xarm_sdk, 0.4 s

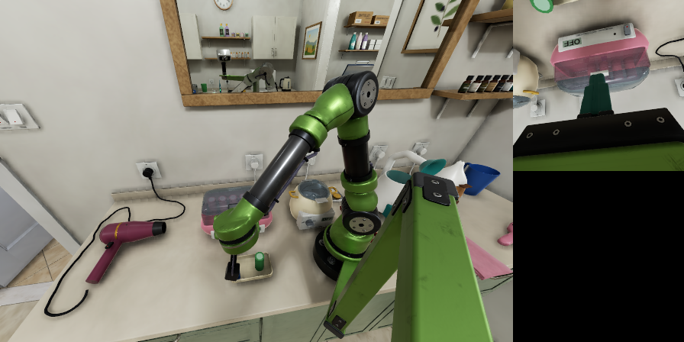R 267 201 984, 49 -48 -73, 70 71 0, 0. Camera 33 428 1366, 49 -67 -55, -81 -59 0
arm.set_servo_cartesian([267.3, 200.9, 983.6, -180.0, 43.1, 135.3])
arm.set_gripper_position(0)

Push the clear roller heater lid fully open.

arm.set_servo_cartesian([290.3, 175.8, 928.3, -179.7, 44.1, 135.4])
